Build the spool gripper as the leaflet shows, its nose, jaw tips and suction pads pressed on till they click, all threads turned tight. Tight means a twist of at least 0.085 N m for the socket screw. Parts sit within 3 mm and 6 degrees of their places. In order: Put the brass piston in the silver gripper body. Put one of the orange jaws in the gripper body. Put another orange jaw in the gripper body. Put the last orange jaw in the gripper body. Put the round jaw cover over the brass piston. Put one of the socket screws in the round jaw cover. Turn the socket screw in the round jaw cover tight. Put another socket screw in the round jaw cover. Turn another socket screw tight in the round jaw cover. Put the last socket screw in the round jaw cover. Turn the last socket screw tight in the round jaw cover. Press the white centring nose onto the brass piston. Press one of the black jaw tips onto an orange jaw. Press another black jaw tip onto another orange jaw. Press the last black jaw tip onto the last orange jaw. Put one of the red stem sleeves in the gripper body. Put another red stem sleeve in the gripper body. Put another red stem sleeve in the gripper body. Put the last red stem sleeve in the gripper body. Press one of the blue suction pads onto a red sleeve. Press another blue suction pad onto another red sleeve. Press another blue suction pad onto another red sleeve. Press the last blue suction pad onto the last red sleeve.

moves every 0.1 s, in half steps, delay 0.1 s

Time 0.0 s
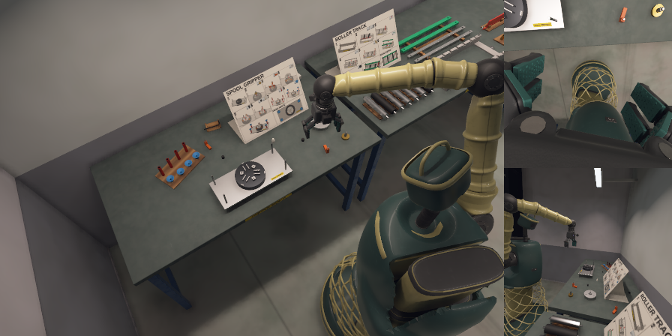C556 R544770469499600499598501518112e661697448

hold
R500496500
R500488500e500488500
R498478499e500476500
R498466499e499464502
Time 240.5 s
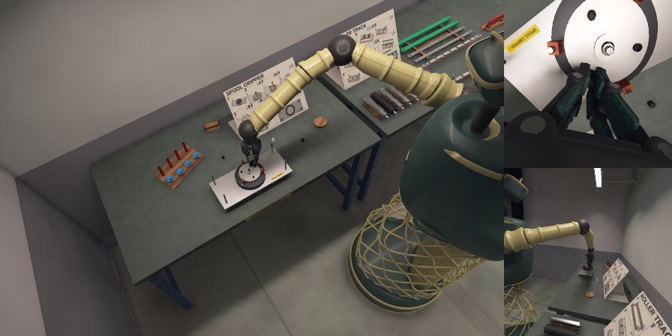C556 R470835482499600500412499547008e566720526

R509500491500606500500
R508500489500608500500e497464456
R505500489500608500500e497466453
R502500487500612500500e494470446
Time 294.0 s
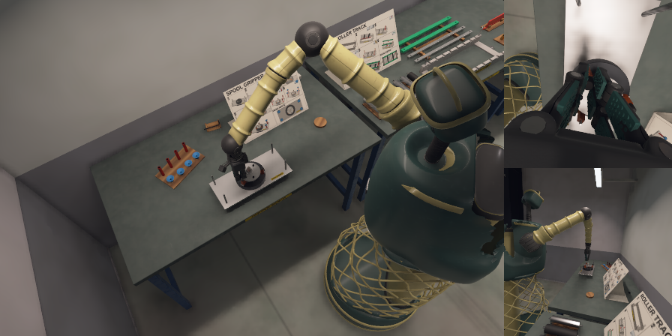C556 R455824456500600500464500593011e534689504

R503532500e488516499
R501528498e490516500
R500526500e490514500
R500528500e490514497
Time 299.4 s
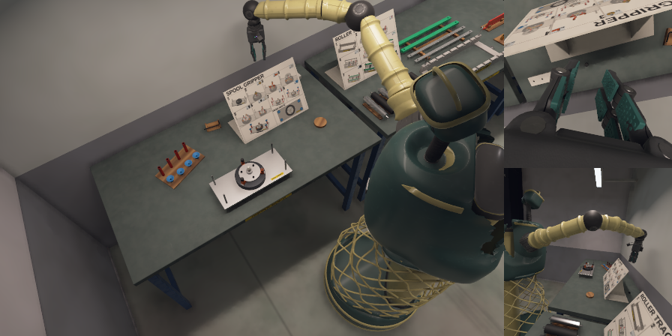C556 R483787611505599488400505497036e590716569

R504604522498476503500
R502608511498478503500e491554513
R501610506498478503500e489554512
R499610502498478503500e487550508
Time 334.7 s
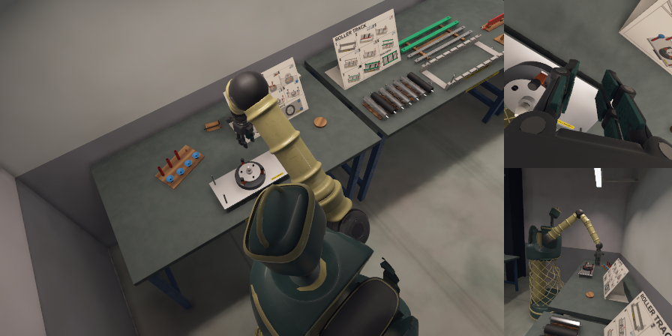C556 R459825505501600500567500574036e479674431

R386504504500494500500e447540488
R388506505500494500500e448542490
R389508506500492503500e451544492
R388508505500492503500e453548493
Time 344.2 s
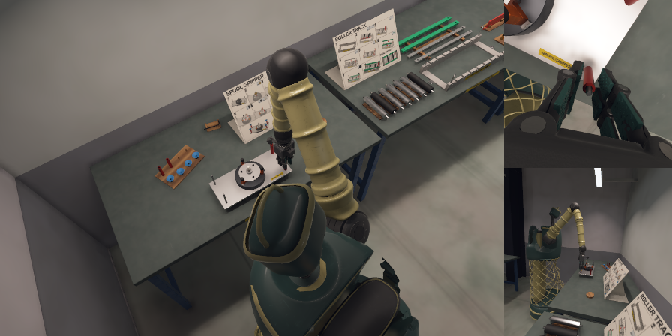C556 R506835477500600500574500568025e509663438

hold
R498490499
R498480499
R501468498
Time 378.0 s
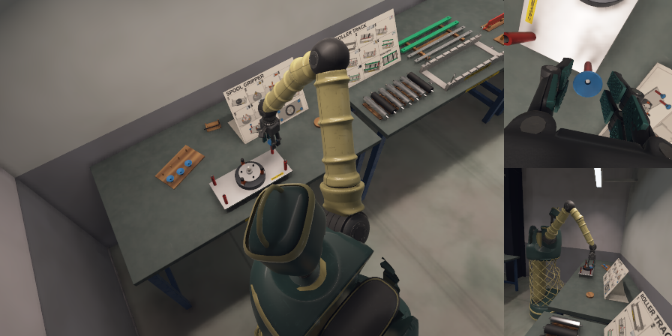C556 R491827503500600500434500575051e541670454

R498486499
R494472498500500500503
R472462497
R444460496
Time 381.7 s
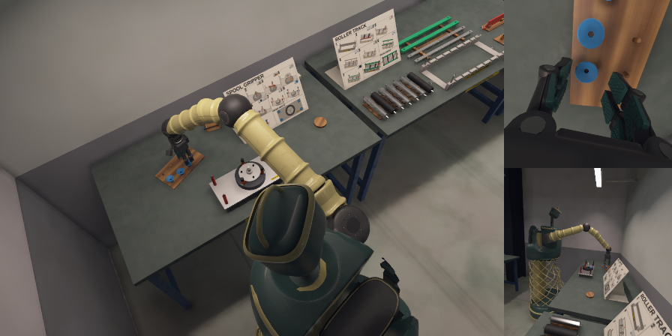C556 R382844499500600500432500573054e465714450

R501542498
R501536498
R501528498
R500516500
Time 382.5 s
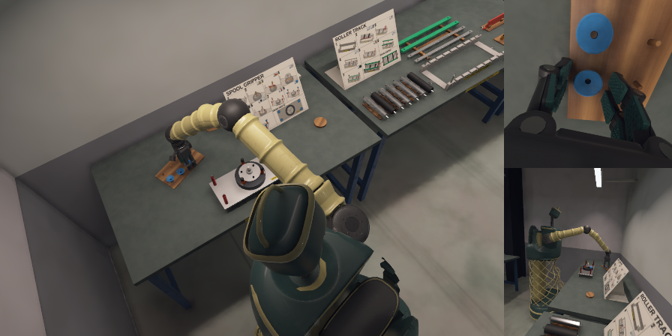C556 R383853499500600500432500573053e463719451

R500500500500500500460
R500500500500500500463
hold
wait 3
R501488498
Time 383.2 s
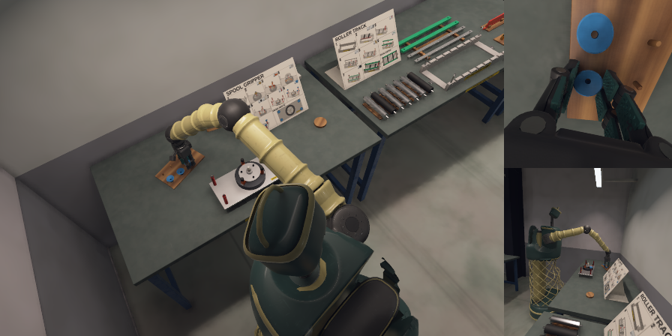C556 R383853499500600500431500573036e463720451

R502472497
R515448496500502500500
R532430493
R557424487
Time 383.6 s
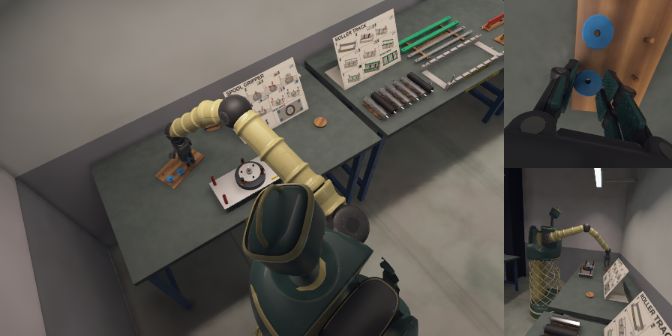C556 R385846499500600500432500573036e465714450

R577432482498502499500
R591442480
R597450479498502499500
R598456477
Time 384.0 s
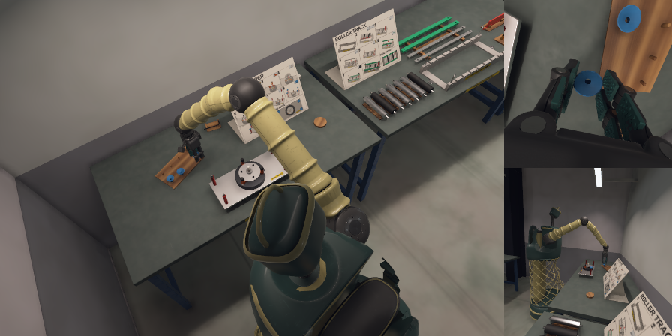C556 R404830494499600500433499574036e481691448

R600460478500502497500
R602466478
R602468475500502497500
R602472478498502499500
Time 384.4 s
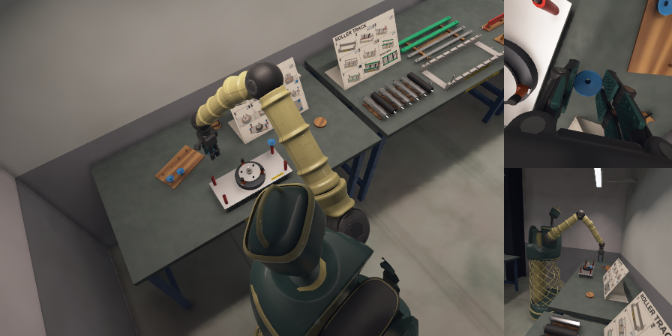C556 R423823490499600501434499575036e492680446

R604474476498502499500
R606476476498502499500
R606478476500502497500
R606480476500502497500
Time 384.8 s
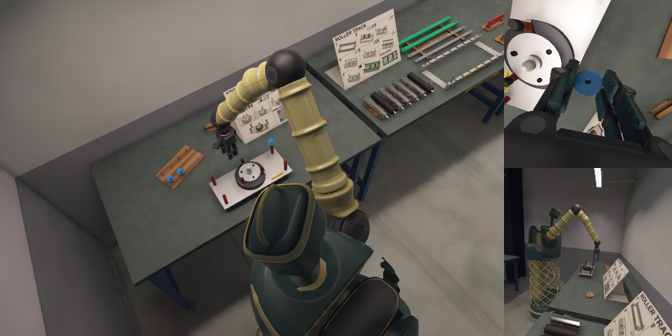C556 R448817484499600500435499576036e512665442

R605482477500502497500
R606486476498502499500
R606488476498504499500
R608492477
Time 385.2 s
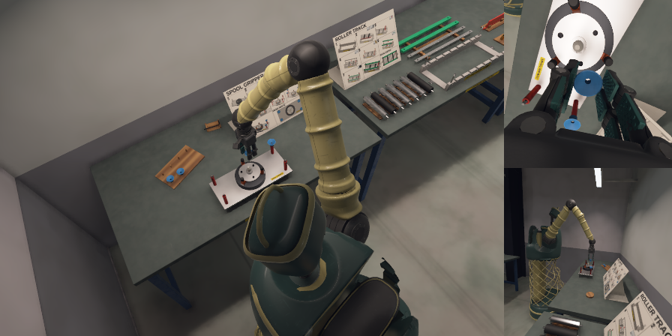C556 R471814479499600500436499577036e528658438

R606494476500502497500
R604500476
R595508478500502497500
R571518484
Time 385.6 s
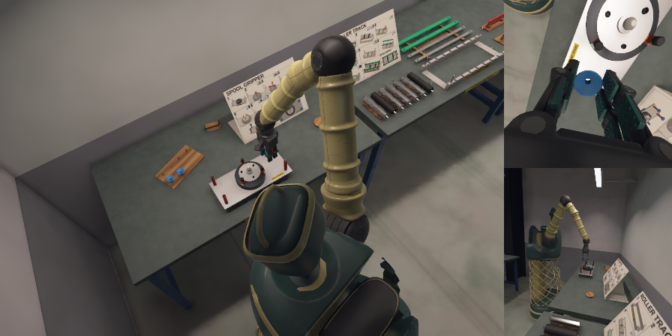C556 R493814474499600500437500578036e542653434

R543522492
R520516497
R507506497
hold
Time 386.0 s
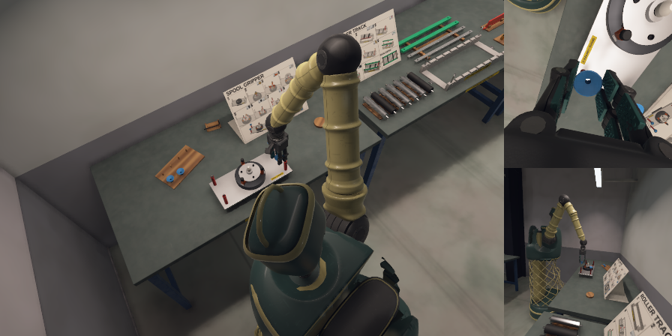C556 R499817473500600500437500578036e543654434

hold
R498500499
hold
R497500498
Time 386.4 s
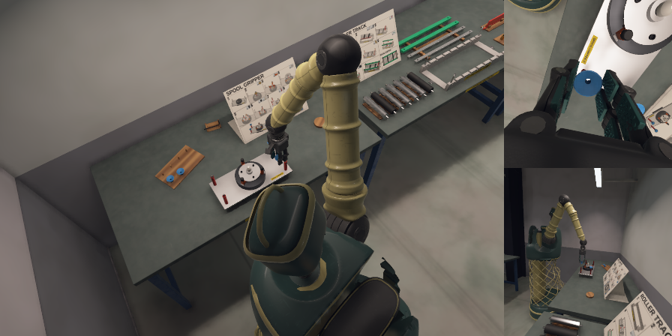C556 R499817472500600500437500578036e543653434

R497500498
hold
hold
hold
hold
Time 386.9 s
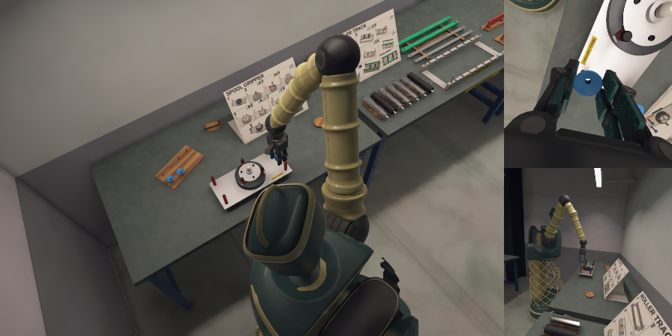C556 R499818472500600500437500578036e542654434

R510500507
R522502514
R532508521
R532516521
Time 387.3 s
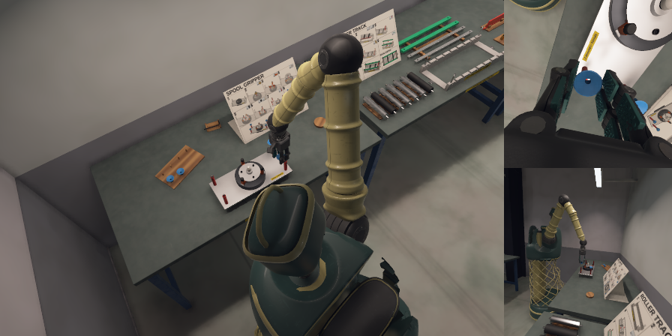C556 R503818475500600500437500578036e546655436

R522524514
R510528507
R503526502
R500520500
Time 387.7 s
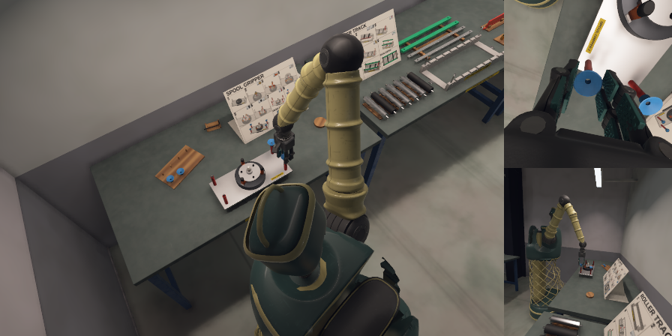C556 R506824477500600500437501578036e545658440

R500518500
R498520499
R498520499
R498520499
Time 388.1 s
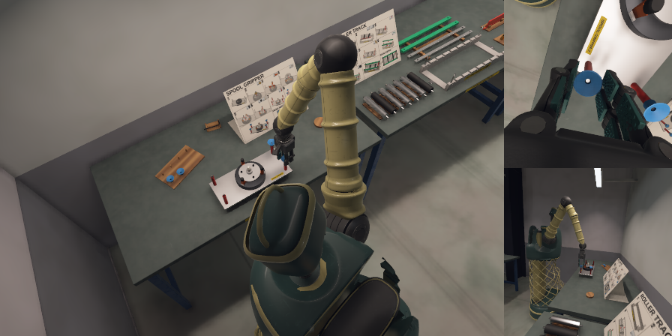C556 R506827477500600500437500578036e542659442

hold
hold
R500508500
R498498499
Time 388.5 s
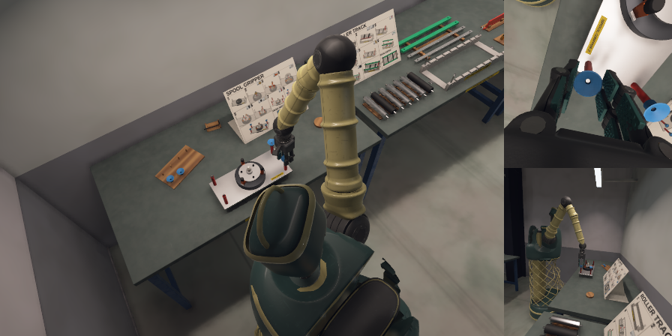C556 R506827477500600500437500578036e542659442

R498496499
hold
hold
R498498499500500500515
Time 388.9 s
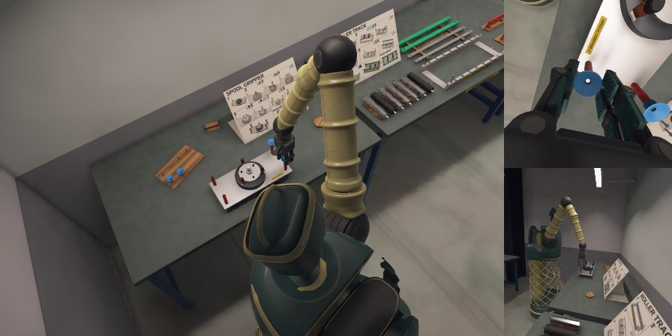C556 R506827477500600500437500578036e542659442

hold
R498500499
hold
R500500500
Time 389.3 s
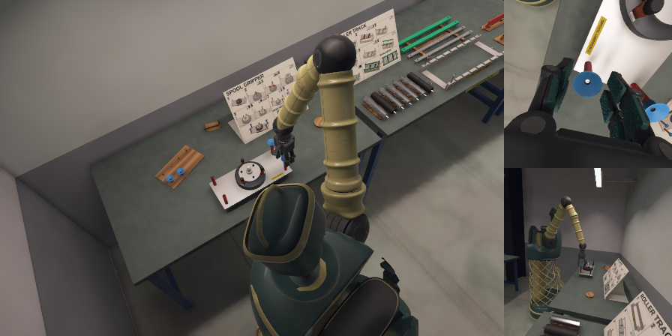C556 R506827477500600500437500578051e542659442

hold
hold
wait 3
R501498498
hold
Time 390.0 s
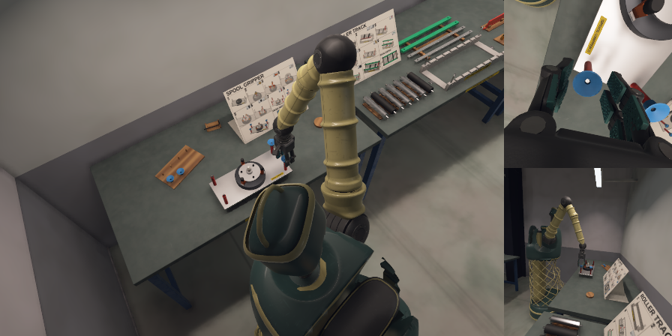C556 R506827477500600500437500578051e542659442

hold
R500500500
hold
R500498500
R500488500
R496474499500500500503
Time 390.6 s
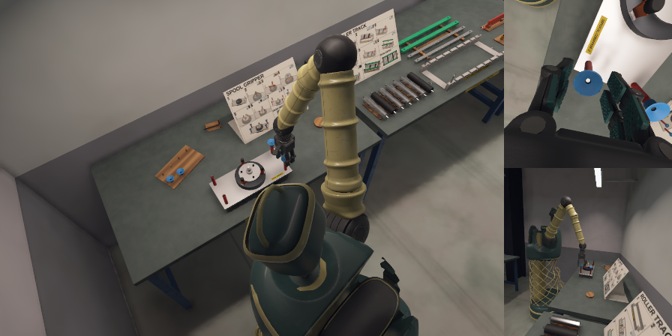C556 R506827477500600500437500578051e543659441

R471462499500502500500
R442456502500504500500
R415468505500506500500e458492487
R399484506500506500500e438504497
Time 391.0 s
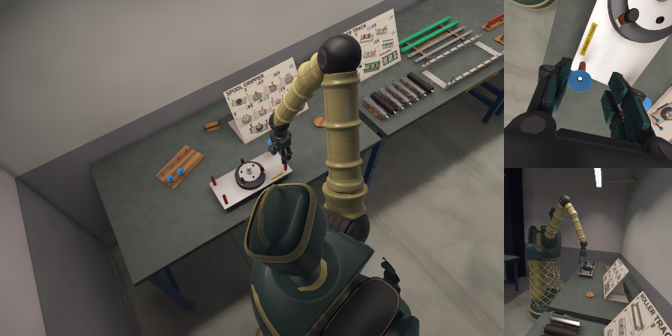C556 R500819478500600500438500579054e543656438

R395496508500506500500e430512504
R395500508499506502500e431516507
R394502507500506503500e430520508
R389506506500506503500e427522509
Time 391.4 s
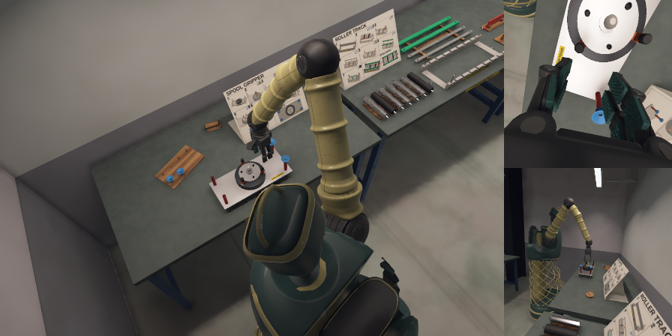C556 R476818480501600500443501582054e524659438

R392510506499506502500e427526509
R394510507500506500500e428528507
R395512508502508501500e429532506
R395512508500508503500e430534504
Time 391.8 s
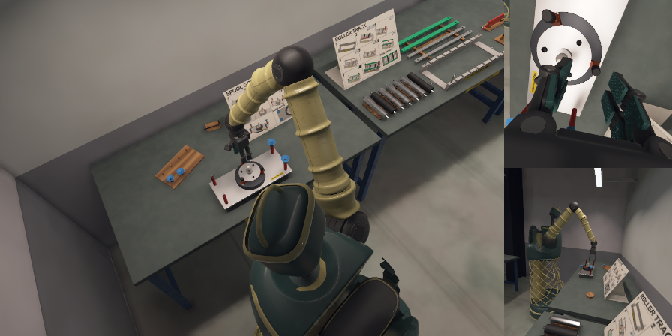C556 R452819481501600500447501585054e507665439

R394514507500506503500
R396516506502506501500
R395518505502506501500
R396518506500506503500
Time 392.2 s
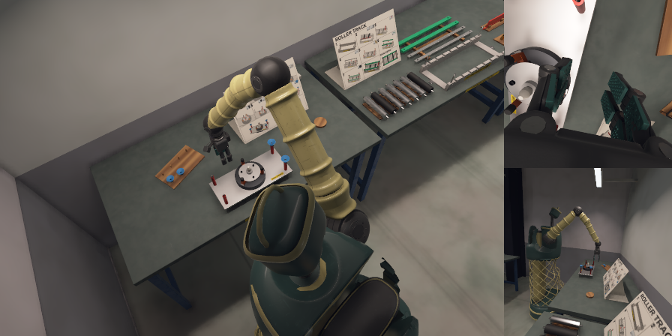C556 R430823483501600500451501587054e491674439

R395520508500506503500
R396522506502506501500
R396524506502506501500
R396524506500506503500
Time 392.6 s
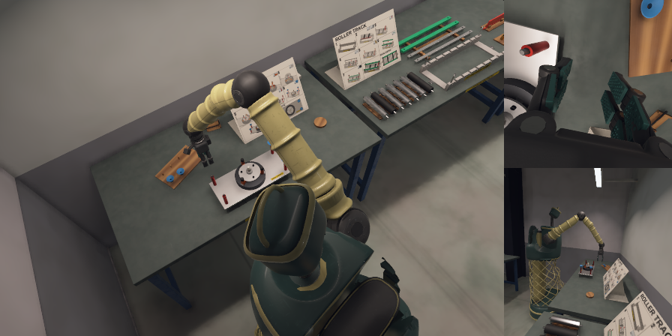C556 R410827485501600500455500589054e480682439

R398528508500508503500
R401530507502508501500
R404534507502506501500
R412536505502504501500
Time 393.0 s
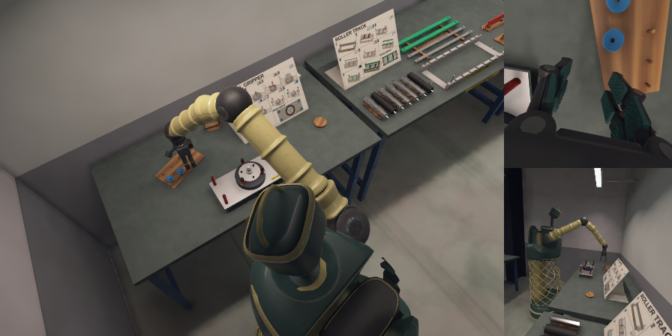C556 R385834486501600500460500592054e462700438

R436538506
R462534505500502503500
R483520503
hold
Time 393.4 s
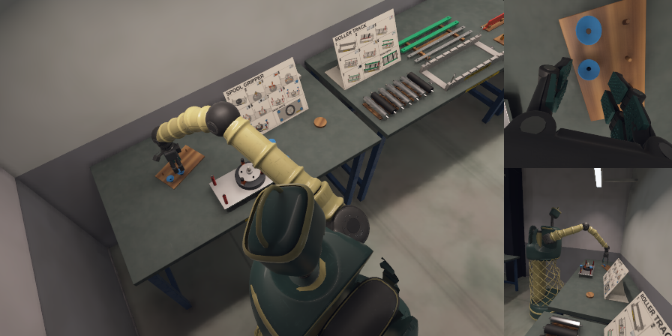C556 R373841487500600500462501593054e456710438

hold
hold
hold
hold
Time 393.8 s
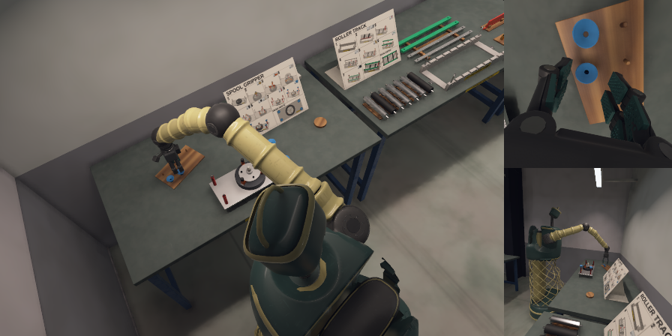C556 R372841487500600500462500593054e456711438

R502498501
hold
hold
hold
R503516500
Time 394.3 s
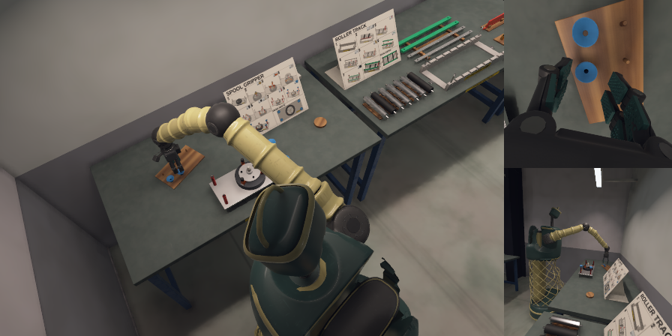C556 R373841488500600500462500593054e456711439

R506530499
R504540498
R504540498
R502538497
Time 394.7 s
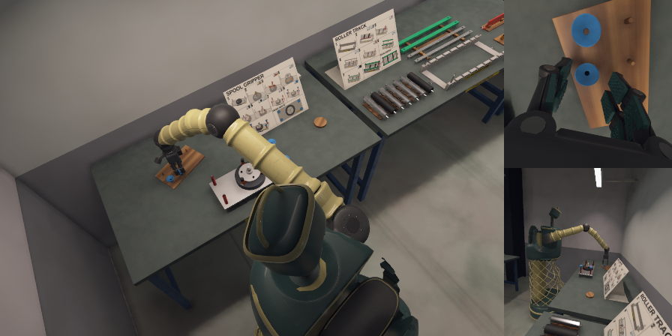C556 R374848488500600500462500593054e454715440

R500530500
R500518500
hold
hold
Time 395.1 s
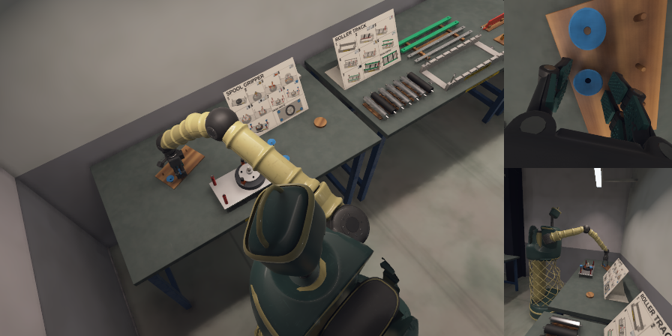C556 R374853488500600500462500593054e454718440

R498498499500500500460
R498498499500500500460
R500500500500500500460
R500500500500500500490
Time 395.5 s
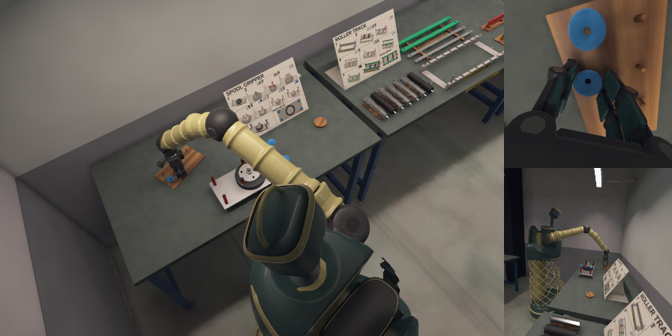C556 R374853487500600500462500593037e454718440

R500500500500500500490
R500500500500500500490
hold
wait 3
R501488498
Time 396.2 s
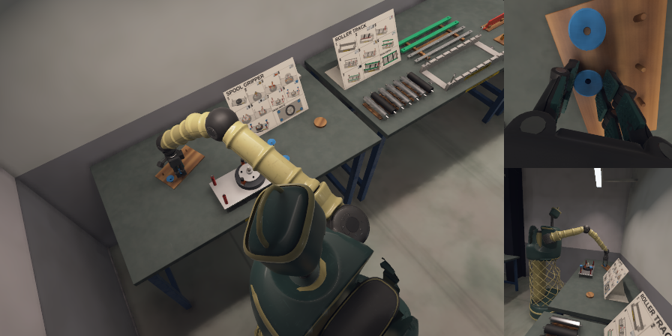C556 R374853488500600500462500593036e454718440

R502474497
R515454489500504500500
R532440479500510500500
R548432468500516500500
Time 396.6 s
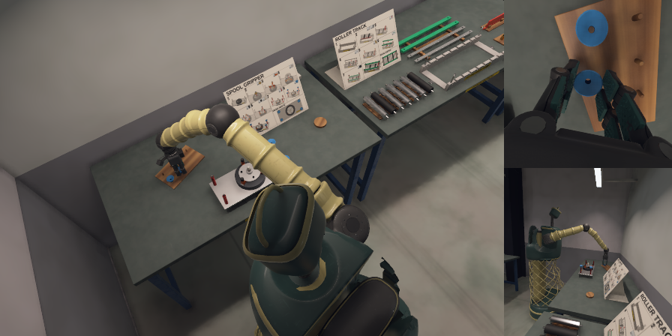C556 R377845485499600500466500594036e457708438

R561434460500518497500
R567440455500518497500
R570442454498520499500
R573446454498520499500
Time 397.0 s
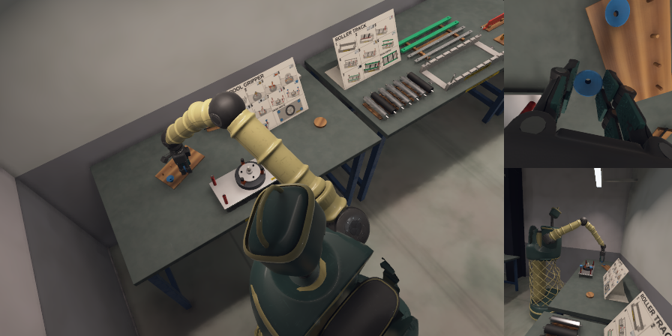C556 R389833477499600501477499597036e462693433

R574448452498520499500
R570452452498518499500
R564456455500516497500
R552466466500510497500
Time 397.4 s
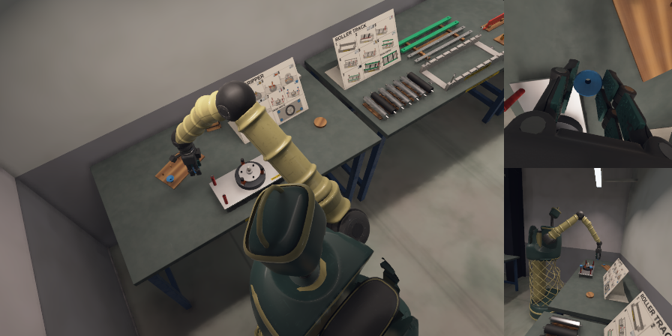C556 R406821466499600501492499600036e473673422

R536478477498504499500
R518490489498502499500
hold
R500500500
